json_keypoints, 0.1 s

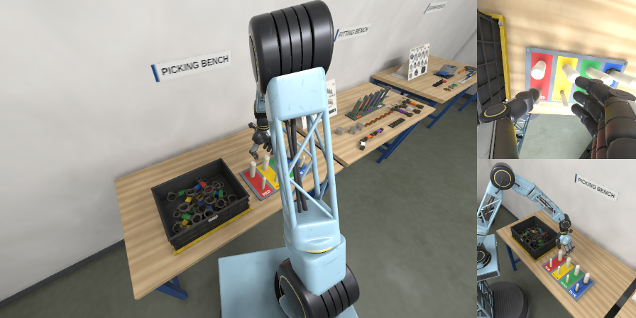R 671 -41 985, 2 -8 -100, 47 -88 8, 64, tips 0 -45 176, 30 42 178, 0 42 178, -30 42 178. Base. Camera 19 192 1670, 67 -10 -74, -15 -99 0
{"arm": {"points": [668.4, -30.9, 1104.1, 651.3, -4.2, 981.0, 690.6, -77.9, 988.2], "thumb": [0.0, -44.7, 176.0], "index": [30.3, 42.3, 178.0], "middle": [0.0, 42.5, 178.2], "ring": [-30.3, 42.4, 178.3]}, "base": [0.0, 0.0, 0.000]}

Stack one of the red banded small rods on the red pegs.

{"arm": {"points": [655.0, 35.9, 1104.0, 634.0, 62.0, 981.2, 675.1, -11.6, 987.7], "thumb": [0.0, -45.2, 176.1], "index": [30.3, 42.8, 178.1], "ring": [-30.3, 43.5, 178.3]}, "base": [0.0, 0.0, 0.001]}
